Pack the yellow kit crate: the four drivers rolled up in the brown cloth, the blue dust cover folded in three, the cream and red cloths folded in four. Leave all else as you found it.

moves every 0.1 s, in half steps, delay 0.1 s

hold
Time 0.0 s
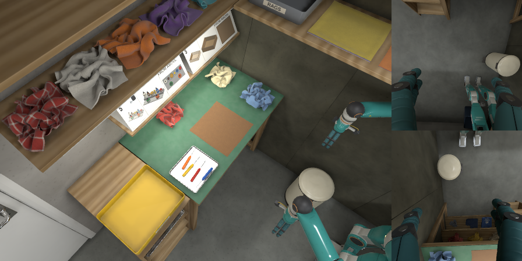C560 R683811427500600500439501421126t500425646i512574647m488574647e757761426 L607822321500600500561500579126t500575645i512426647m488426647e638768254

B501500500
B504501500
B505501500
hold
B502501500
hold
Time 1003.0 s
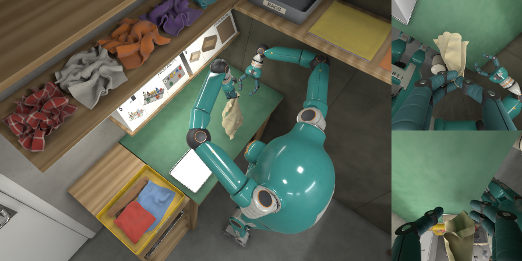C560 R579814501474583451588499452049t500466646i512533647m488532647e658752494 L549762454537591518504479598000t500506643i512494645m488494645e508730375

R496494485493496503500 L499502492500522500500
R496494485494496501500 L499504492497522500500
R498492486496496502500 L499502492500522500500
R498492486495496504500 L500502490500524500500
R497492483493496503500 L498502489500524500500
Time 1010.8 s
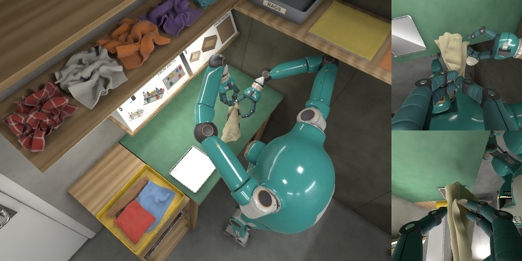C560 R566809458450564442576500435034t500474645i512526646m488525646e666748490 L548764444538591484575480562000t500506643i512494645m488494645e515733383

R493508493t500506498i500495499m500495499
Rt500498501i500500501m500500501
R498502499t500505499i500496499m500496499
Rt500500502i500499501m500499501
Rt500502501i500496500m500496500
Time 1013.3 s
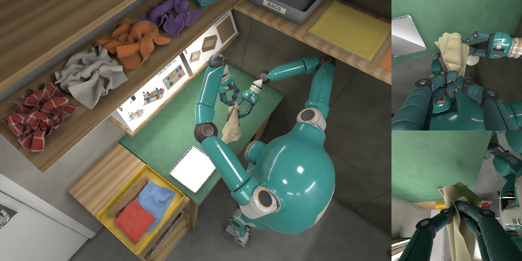C560 R564811456450564442576500435000t500494647i512505648m488504648e664750491 L548764444538591485575480562000t500506643i512494645m488494645e515733383

Ri500483491
hold
hold
hold
hold
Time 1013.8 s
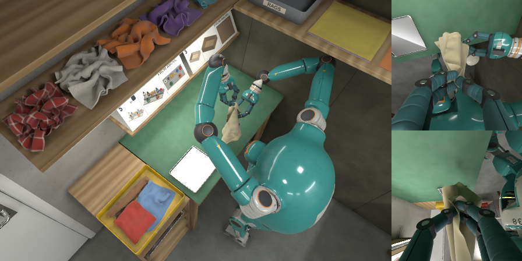C560 R564811456450564442576500435000t500495646i512504647m488503648e664750491 L548764444538591485575480562000t500506643i512494645m488494645e515733383

hold
hold
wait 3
R500498503501500498500 L498502496499496502500
R499496504504498498500 L496504492498488506500
R497494508506496495500 L494506488497480508500
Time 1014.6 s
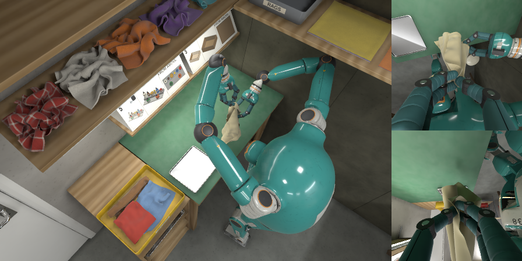C560 R564811457451565442576500435000t500495646i512504647m488503648e664749491 L548765444537591485575480563000t500506643i512494645m488494645e514733383

R494490508507494493500 L493506485496476509500
R495490511509494494500 L491508486496474509500
R495488511509494494500 L491508486496474509500
R493486513507496493500 L492510484495474511500
R491486513510496493500 L492510487495474511500
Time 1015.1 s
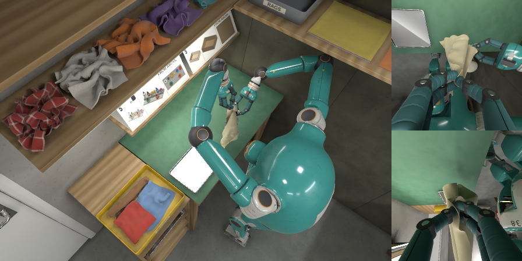C560 R563808459457571445579500439000t500495646i512504647m488503648e661749492 L545767440532594489561488579000t500506643i512494645m488494645e509731377

R492486511510494493500 L492510487495474511500e490484480
R492486511509494494500 L492508487496474509500
R492486511509494494500 L492508487496474509500
R492486511509494494500 L494508488496472509500
R492488511509494494500 L494508491497472508500
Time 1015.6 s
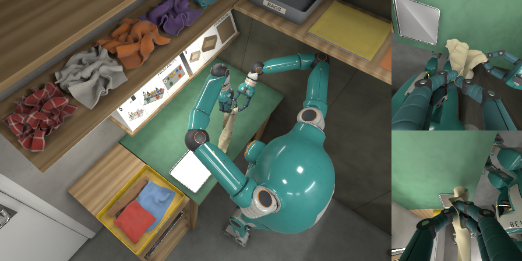C560 R561805463464578449582500443000t500495646i512504647m488503648e656748494 L543769437525596492540497592000t500506643i512494645m488494645e506728372

R491486509509494494500 L494508491498472506500
R491486509509492494500 L494508491498472506500
R491486509508492496500 L494508491497472508500t500486492i500511495
R492486511508494496500 L494508491497472508500
R492486511509494494500 L494508491498472506500
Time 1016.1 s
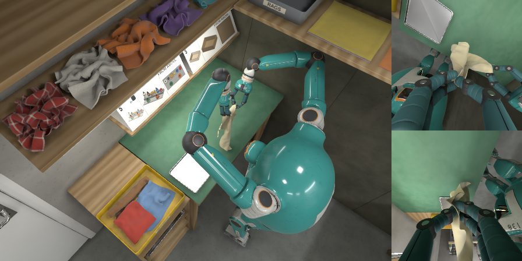C560 R559801466471584454585501448000t500495646i512504647m488503648e650748495 L541772434520598496514502599000t500506643i512494645m488495645e504725368

R490486510509494494500 L496508492498474506500
R487486511509494494500e474488501 L496508492496474505500
R487484511509492494500 L496508492496472505500
R490484510508492496500 L496506492498472506500
R489484509508494496500 L496508492498472506500
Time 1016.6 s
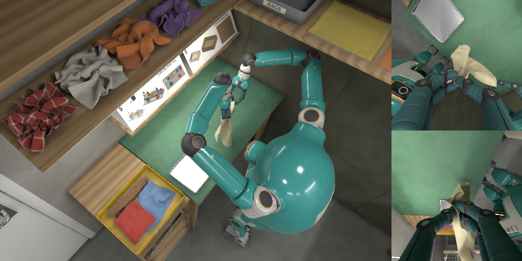C560 R556797469479589460589500454000t500495646i512504647m488503648e643745495 L540774432516599498488504599000t500506643i512494645m488495645e503723365

R487482511511494495500 L495506494498472506500
R487484511511492495500 L496506495498472506500
R489486509508492496500 L496506495496472505500
R487486508508492496500 L496506495498472503500
R488486506510492497500 L498504496500472503500
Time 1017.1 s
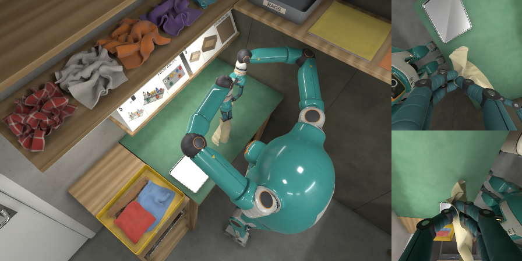C560 R553793472485593466592500460000t500495646i512503647m488503648e636744496 L539776430510599499462505592000t500506643i512494645m488495645e503720363

R488486506510492497500 L495502496500472503500
R488486506510492497500 L495504496499472502500
R487486508510492497500 L497504498499470502500
R487486508510492497500 L497504498499470502500
R487486508510492497500 L495502496500472500500
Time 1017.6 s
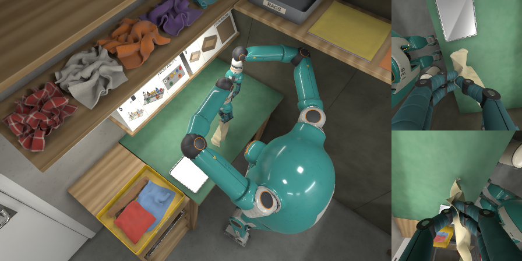C560 R550789474490596473594501467000t500495646i512503647m488503648e630742495 L538777430508600501438504578000t500506643i512494645m488495645e503718360

R487484508510492497500 L497502498500472500500
R487484508508492499500 L496502499499472502500
R487484508508492499500 L496504499499472502500
R487486508510492497500 L496504499500472503500e506486492
R485486507510492497500 L494502498500470503500
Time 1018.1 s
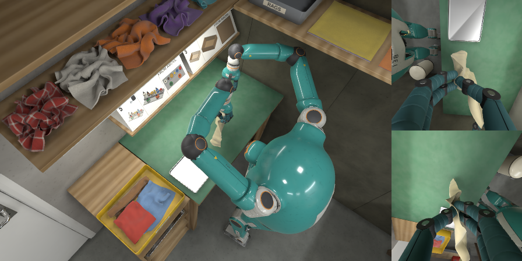C560 R547785477494598480597501474000t500495646i512503646m488503648e623740494 L536778429507600502419504559000t500506643i512494645m488495645e504716359

R485484507511492498500 L494502498500470500500
R485484507510492497500 L496504499500472500500
R485482507510490497500 L497502500499472502500
R485484507508492499500 L497500500499472502500
R488488506508494499500 L497500500499478502500
